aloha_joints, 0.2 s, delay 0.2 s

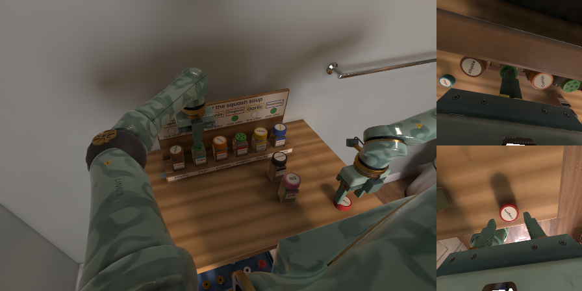R joints 98 57 -127 134 -136 77 -120, 303 -242 53, 0 0 -100, 0 -100 0, 59. L joints 83 17 -81 59 111 -107 75, 585 133 118, 0 0 -100, -1 -100 0, 0. Torso joints 374. Base. Camera 60 209 609, 70 -19 -69, -28 -96 -2
[1.440, 0.293, -1.415, 1.032, 1.938, -1.862, 1.313, 0.00, 1.706, 0.994, -2.211, 2.332, -2.367, 1.336, -2.092, 0.54, 0.374, 0.000, 0.000, 0.000]

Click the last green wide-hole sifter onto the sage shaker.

[1.456, 0.298, -1.416, 1.046, 1.963, -1.888, 1.335, 0.36, 1.709, 0.996, -2.211, 2.335, -2.367, 1.338, -2.093, 0.54, 0.374, 0.000, 0.000, 0.000]
